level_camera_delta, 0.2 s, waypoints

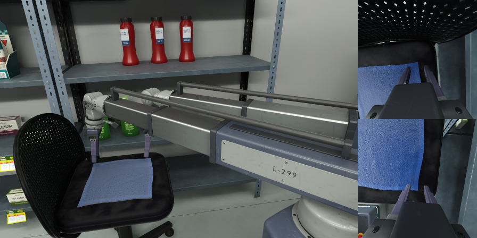R -151 514 847, -16 99 -2, -12 0 99, 36. L -356 514 820, -15 99 -2, -12 0 99, 36. Camera 1028, -1 40 92, 100 3 0

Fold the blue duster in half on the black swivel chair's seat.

R501525500 L500525501
